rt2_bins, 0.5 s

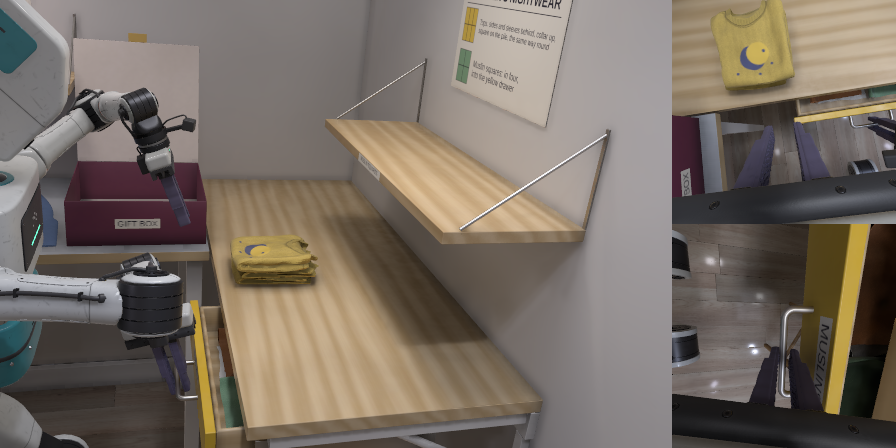R 398 -53 709, 27 -1 -96, 96 -11 27, 15. L 415 208 966, 35 0 -94, -2 -100 0, 29. Base. Camera 346 -1172 1504, 27 89 -36, 96 -26 9

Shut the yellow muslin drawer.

0 149 128 128 128 123 125 226 128 128 128 128 128 128 198 128 128 128
